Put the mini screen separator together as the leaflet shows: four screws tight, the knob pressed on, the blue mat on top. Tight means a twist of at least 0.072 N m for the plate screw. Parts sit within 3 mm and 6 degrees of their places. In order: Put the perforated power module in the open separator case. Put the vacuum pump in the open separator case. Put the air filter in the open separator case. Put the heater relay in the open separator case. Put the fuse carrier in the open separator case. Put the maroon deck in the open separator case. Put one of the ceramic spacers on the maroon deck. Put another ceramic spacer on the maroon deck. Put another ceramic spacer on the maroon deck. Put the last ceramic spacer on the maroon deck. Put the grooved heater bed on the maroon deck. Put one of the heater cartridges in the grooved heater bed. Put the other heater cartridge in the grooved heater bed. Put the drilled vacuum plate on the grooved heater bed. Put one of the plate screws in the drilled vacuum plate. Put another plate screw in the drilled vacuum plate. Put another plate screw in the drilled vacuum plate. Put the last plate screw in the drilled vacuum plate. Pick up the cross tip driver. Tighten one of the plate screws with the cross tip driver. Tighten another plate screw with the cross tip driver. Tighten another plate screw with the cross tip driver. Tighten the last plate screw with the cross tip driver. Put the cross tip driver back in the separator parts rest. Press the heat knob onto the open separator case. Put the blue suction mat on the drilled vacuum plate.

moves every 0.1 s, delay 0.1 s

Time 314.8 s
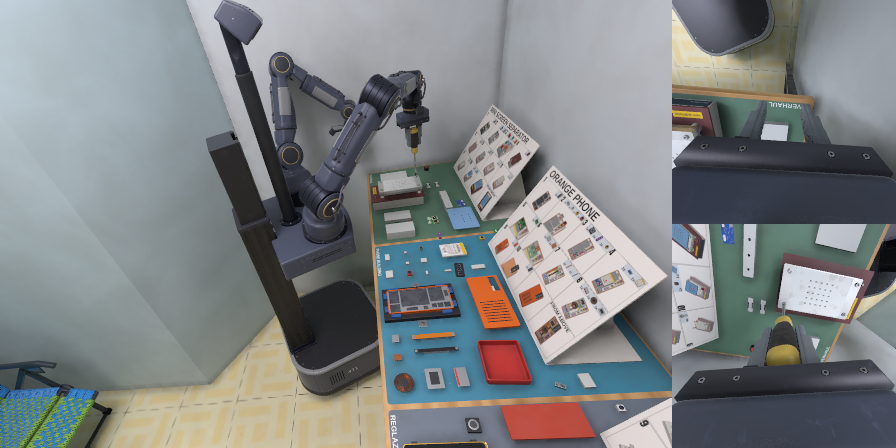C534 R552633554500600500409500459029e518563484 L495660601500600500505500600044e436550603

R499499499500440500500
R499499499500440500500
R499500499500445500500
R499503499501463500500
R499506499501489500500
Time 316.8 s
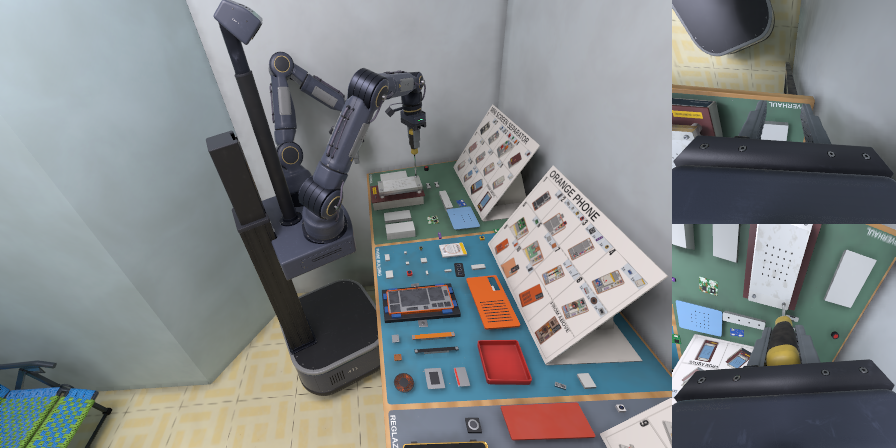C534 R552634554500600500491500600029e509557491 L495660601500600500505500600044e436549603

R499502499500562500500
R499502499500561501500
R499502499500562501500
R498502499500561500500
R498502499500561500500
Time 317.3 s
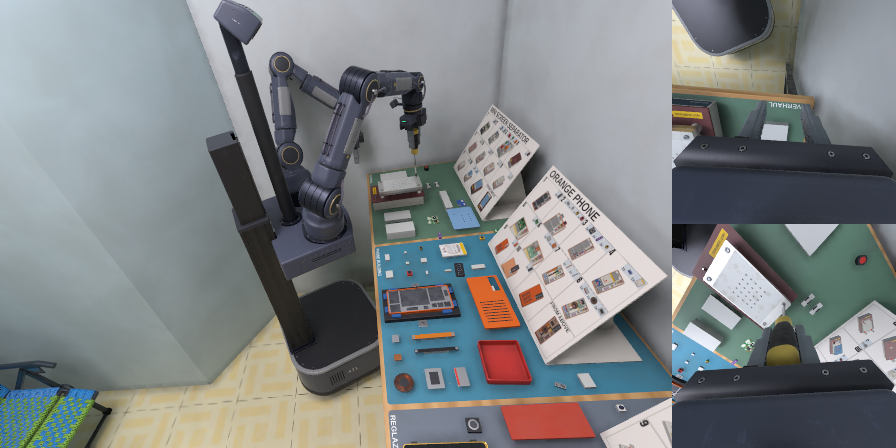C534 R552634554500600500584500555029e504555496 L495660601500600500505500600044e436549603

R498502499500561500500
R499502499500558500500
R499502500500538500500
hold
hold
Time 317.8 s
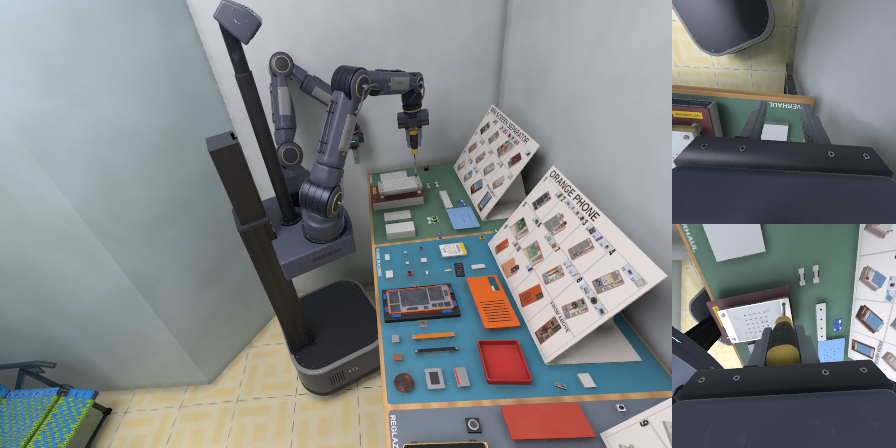C534 R552634554500600499599500483029e499554500 L495660601500600500505500600044e436549603

R499502499
R499501499
R499498499
R499495499501497500500
R499494499501477500500
R499496499500455500500
R500499499500443500500e514504490
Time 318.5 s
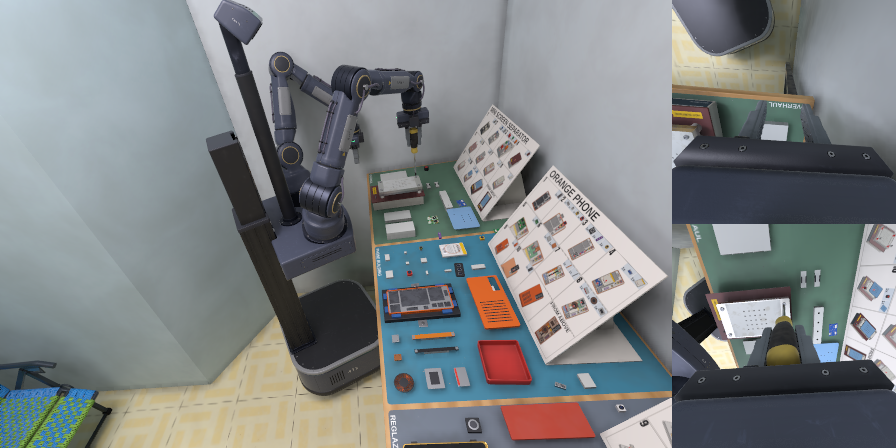C534 R552633554500600500599500514029e501554498 L495660601500600500505500600044e436549603

R500499499500440500500
R500499499500440500500
R499499500500440500500
R499499500500440500500
R499499499500440500500
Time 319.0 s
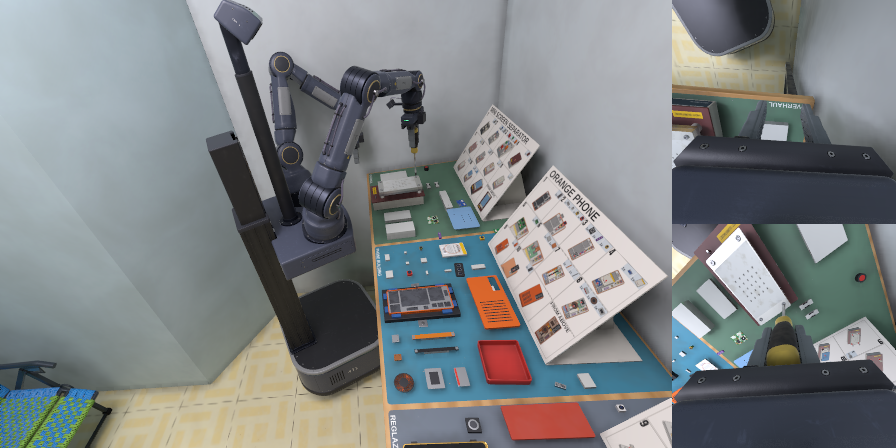C534 R552633555500600500536500593029e506556493 L495660601500600500505500600044e436549603

R499499499500440500500
R499499499500441500500
R499499499500441500500
R499500499500439500500
R499500499500440500500
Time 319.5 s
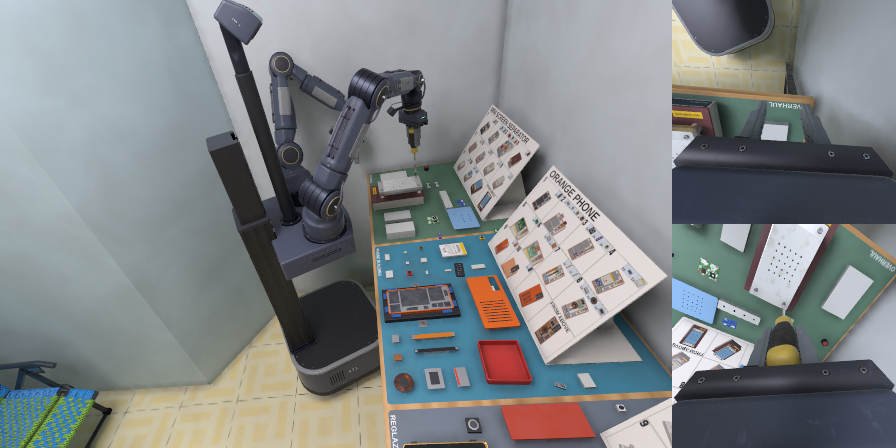C534 R552633554500600500435500576029e511558489 L495660601500600500505500600044e436549603

R499499499500440500500e513508492
R499499499500440500500
R499499499500439500500
R499500499500440500500
R499499499500441500500
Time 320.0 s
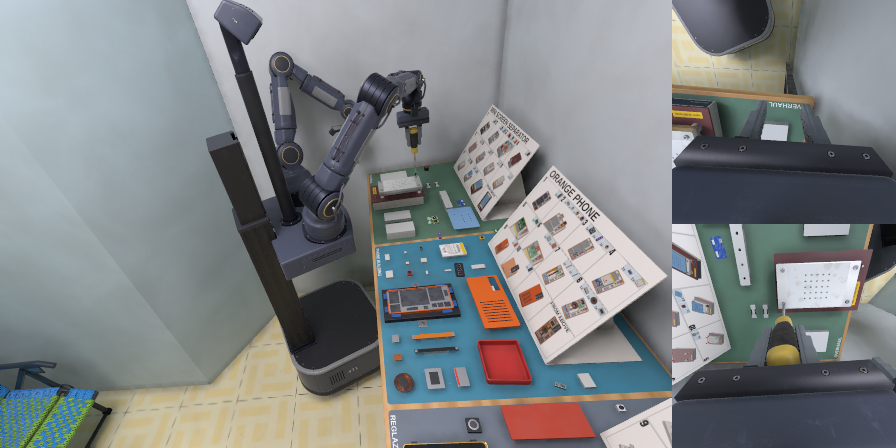C534 R552633554500600500402500479029e517562485 L495660601500600500505500600044e436549603

R499499499500440500500
R499499499500439500500
R499500499500440500500
R499500499501444500500
R499503499501464500500
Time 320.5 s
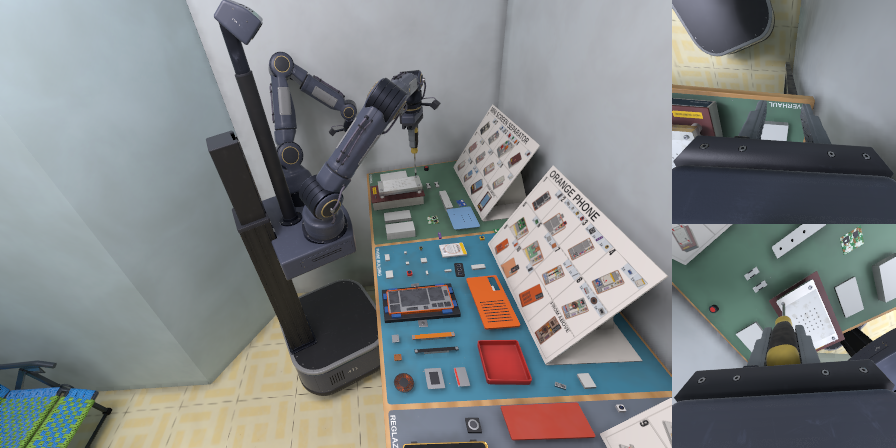C534 R552633554500600500470500405029e522566482 L495660601500600500505500600044e436549603

R499506499500489500500
R499505500500521500500e501501502
R499502500500546500500
R499502499500559500500
R499502500500560500500
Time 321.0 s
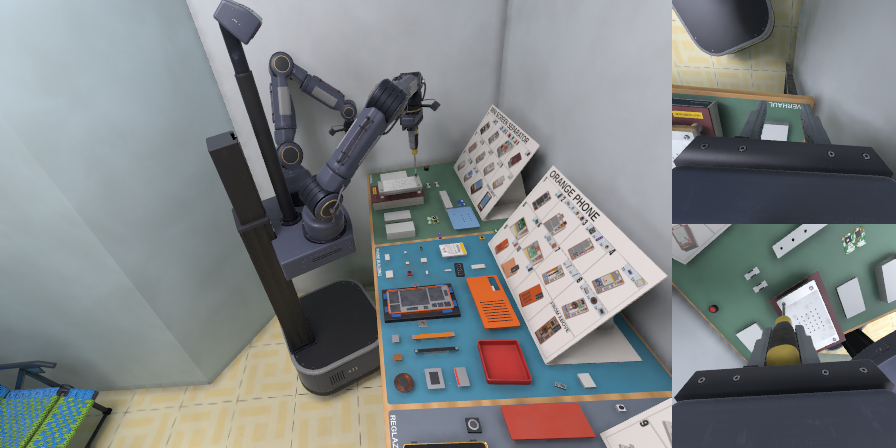C534 R552634554500600500435500424029e521565483 L495660600500600500505500600044e436549603

R499502499500561500500
R499502499500562500500
R499502499500562500500
R499502499500562500500
R500502499500561501500
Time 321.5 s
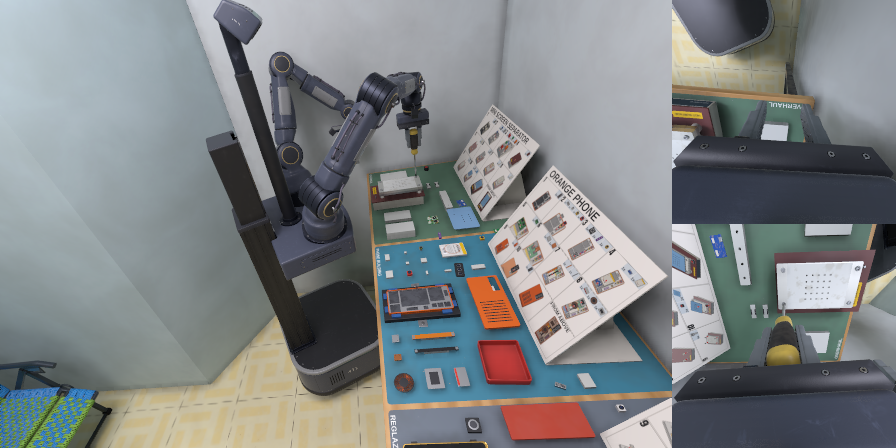C534 R552634554500600500402500520029e515560486 L495660601500600500505500600044e437549603

R500502499500562501500
R499502500500561500500
R499502500500562500500e492496508
R499502499500560500500
R499502499500562501500
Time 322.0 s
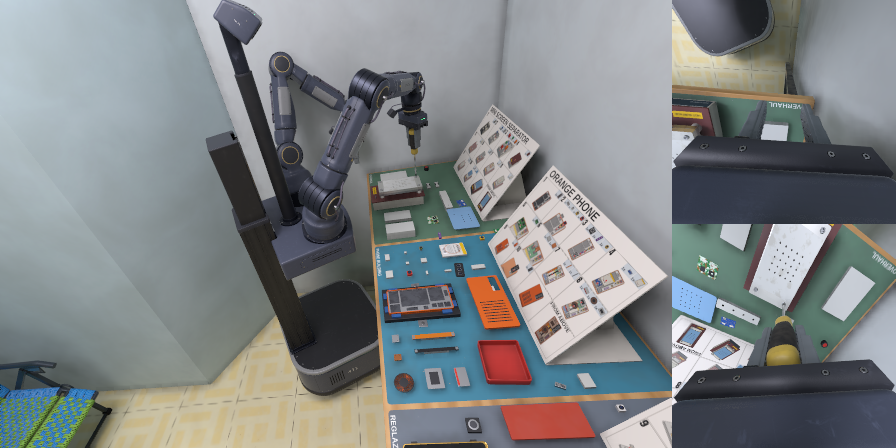C534 R552634554500600500471500596029e510558490 L495660601500600500505500600044e436549603

R499502499500561500500
R499502499500562500500
R499502499500561500500
R499502499501562500500
R499502499500560500500
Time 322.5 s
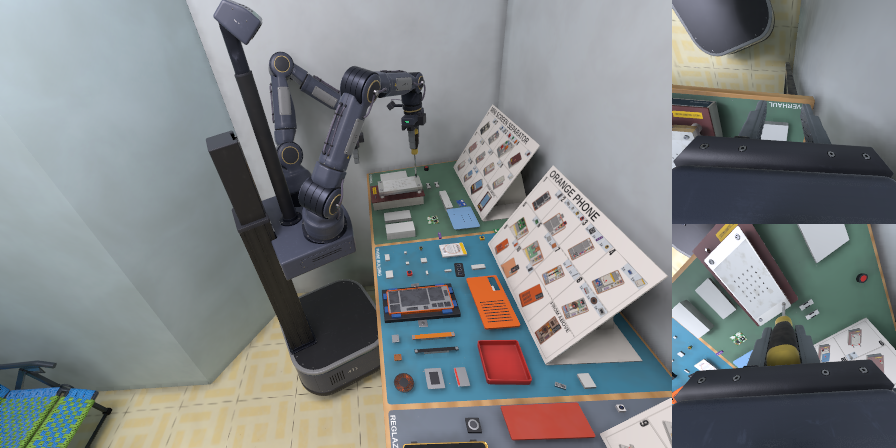C534 R552634554500600500570500572029e505555495 L495660601500600500505500600044e436549603

R499502499500561500500
R498502499500561500500
R498502499501558500500
R499502499501538500500
R499502500500516500500
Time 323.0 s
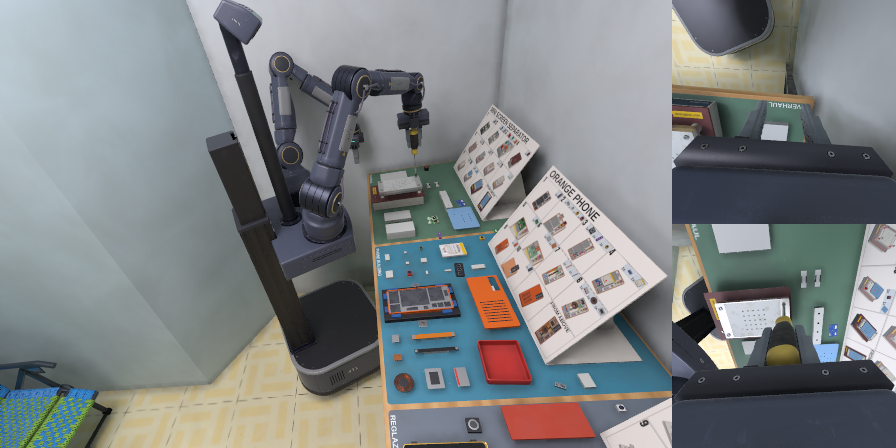C534 R552634554500600500599500485029e499554500 L495660601500600500505500600044e436549603

R499502500500504500500
hold
R499501499
R499498499
R499495499501497500500e504500496
R499494499501477500500
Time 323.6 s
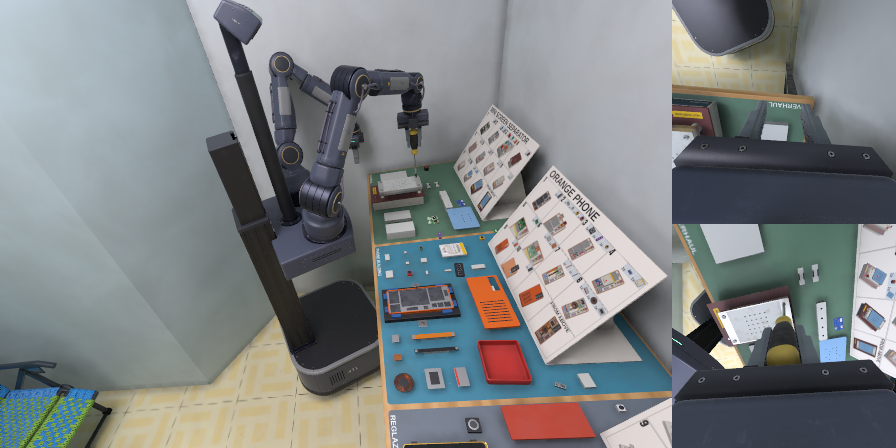C534 R552634554500600500598500483029e499554500 L495660601500600500505500600044e436549603

R500496499500455500500
R500499500500443500500
R499500500500440500500
R499499499500439500500
R499499499500440500500
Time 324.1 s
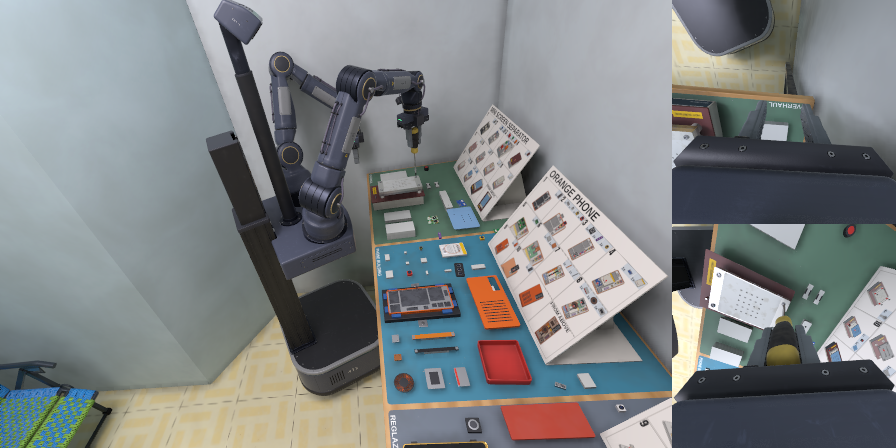C534 R552633554500600500578500563029e504555495 L495660601500600500505500600044e436549603

R499499499500441500500
R499499499500441500500
R499499499500439500500
R499499499500440500500
R499499499500440500500
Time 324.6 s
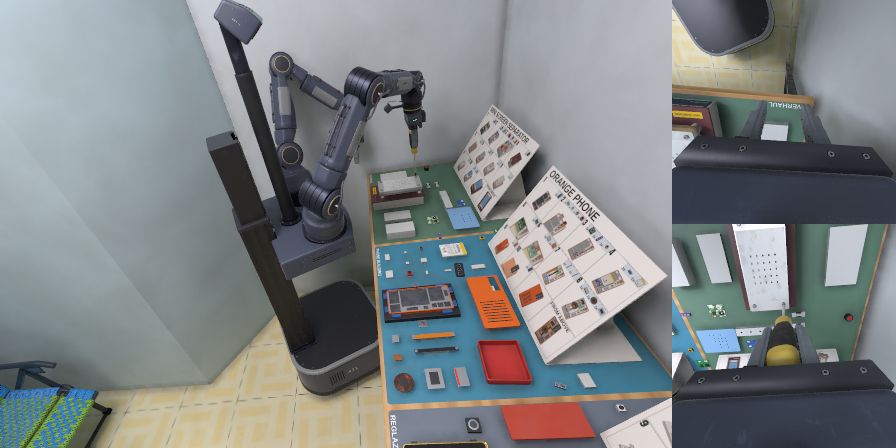C534 R552633554500600500483500599029e509557490 L495660601500600500505500600044e436549603

R499499499500440500500
R499499499500441500500
R499499500500439500500e513509493
R499500499500439500500
R499500499500441500500
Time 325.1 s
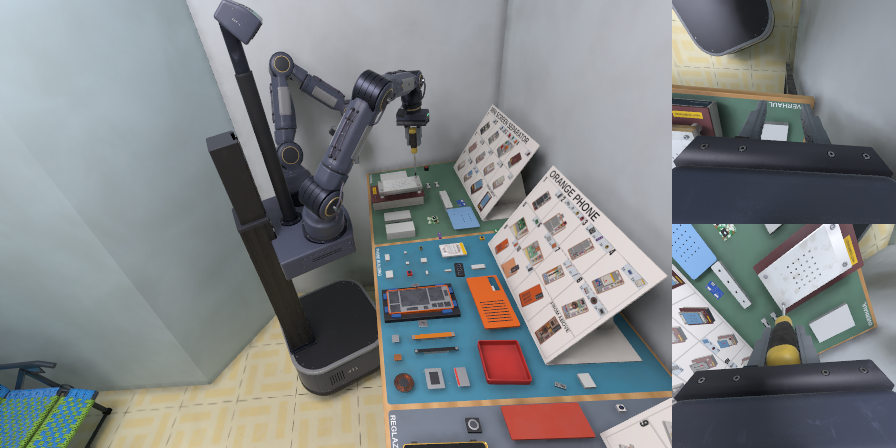C534 R552633554500600500405500532029e515560486 L495660601500600500505500600044e436550603

R499499499500439500500
R499499499500441500500
R499499499500440500500
R499499499500440499500
R500499499501440500500
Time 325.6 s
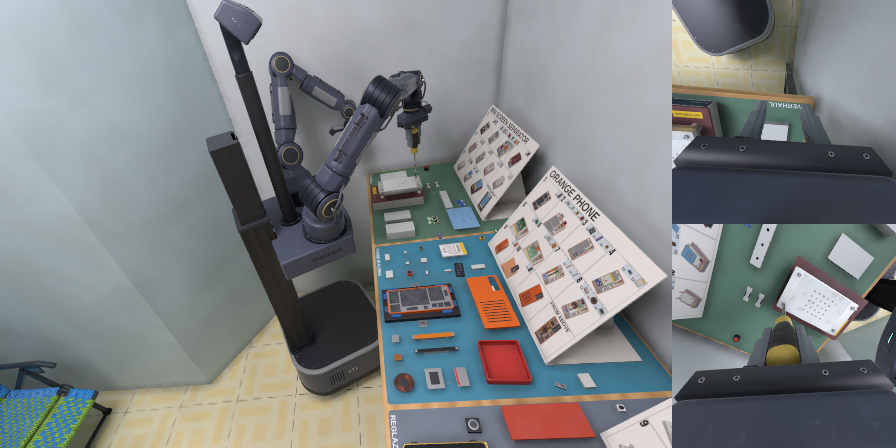C534 R552633554500600500426500432029e520564483 L495660601500600500505500600044e436549603

R499500499500444500500
R499503499500465500500
R499506499500488500500
R499505500501520500500e501501501
R499502499500545500500e497496503
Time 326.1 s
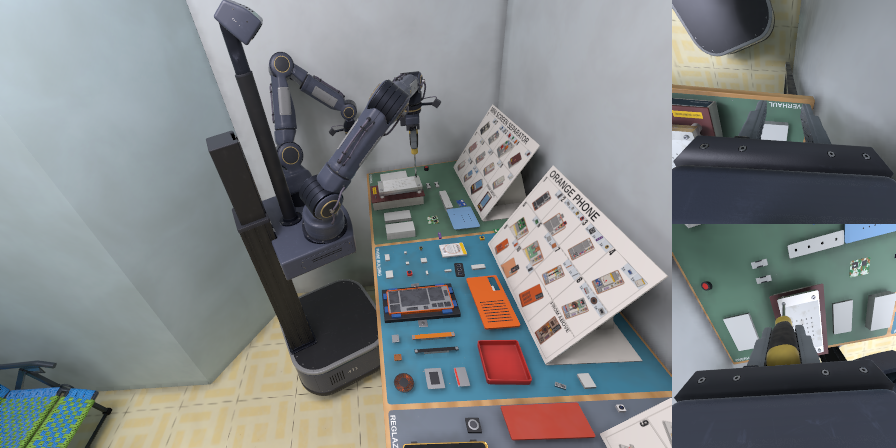C534 R552634554500600500477500403029e522566482 L495660601500600500505500600044e436549603

R499502500500557500500
R499502500500560500500
R499502500500560500500
R499502499500560500500
R500502499500561500500
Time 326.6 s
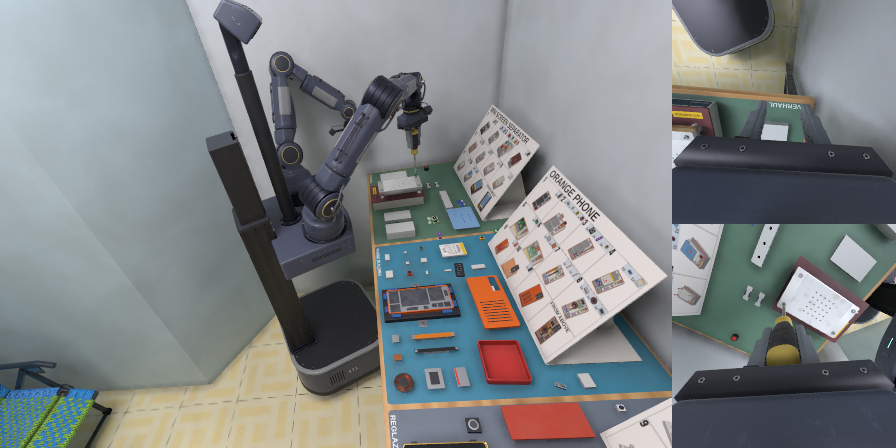C534 R552634554500600500406500466029e517562485 L495660601500600500505500600044e437549603

R499502499500559500500
R499503499500560500500
R499503499500560500500
R500503499500560501500
R500503499500561501500
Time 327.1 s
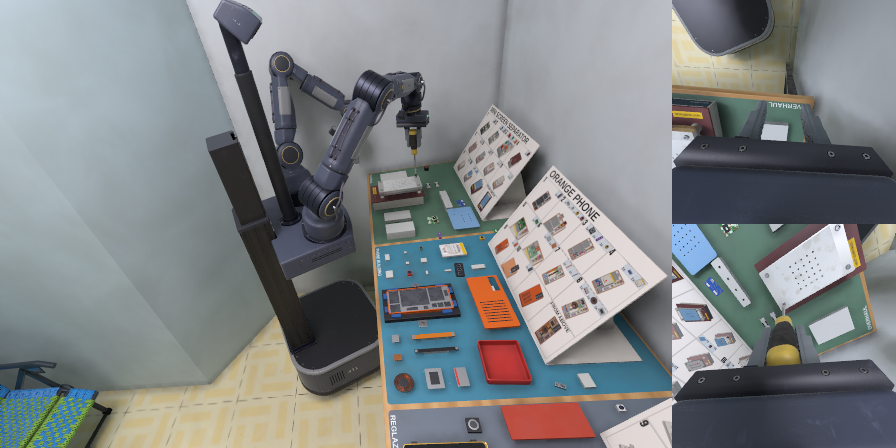C534 R552634554501600500424500565029e512558489 L495660601500600500505500600044e437549603

R499503499500561500500
R498503499500560500500
R499503499500561500500e493498507
R499503499500561501500
R499503499500561501500
